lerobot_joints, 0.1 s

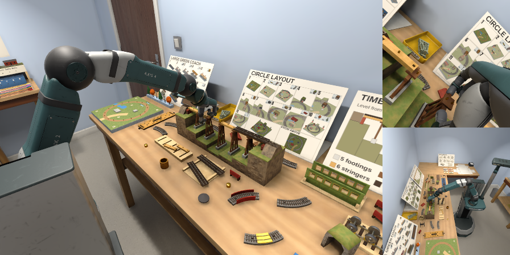R joints 80 24 94 22 2, 182 -620 123, 3 -6 -100, 14 -99 6, 17, tips 17 24 107, 17 68 108, 7 45 63. Torso joints 537. Base. Camera -461 -151 562, 74 -44 -51, -54 -84 -7
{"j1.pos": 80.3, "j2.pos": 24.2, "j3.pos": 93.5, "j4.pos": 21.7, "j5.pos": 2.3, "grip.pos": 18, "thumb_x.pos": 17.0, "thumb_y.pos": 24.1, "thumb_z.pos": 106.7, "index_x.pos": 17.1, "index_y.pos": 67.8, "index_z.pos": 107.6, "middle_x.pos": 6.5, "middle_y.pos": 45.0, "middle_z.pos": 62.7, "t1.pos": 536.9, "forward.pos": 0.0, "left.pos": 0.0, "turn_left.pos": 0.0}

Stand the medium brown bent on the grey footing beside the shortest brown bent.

{"j1.pos": 80.4, "j2.pos": 25.3, "j3.pos": 91.5, "j4.pos": 24.2, "j5.pos": 2.6, "grip.pos": 2, "thumb_x.pos": 17.2, "thumb_y.pos": 27.3, "thumb_z.pos": 104.7, "index_x.pos": 18.2, "index_y.pos": 61.0, "index_z.pos": 104.9, "middle_x.pos": 6.5, "middle_y.pos": 45.0, "middle_z.pos": 62.6, "t1.pos": 536.9, "forward.pos": 0.0, "left.pos": 0.0, "turn_left.pos": 0.0}
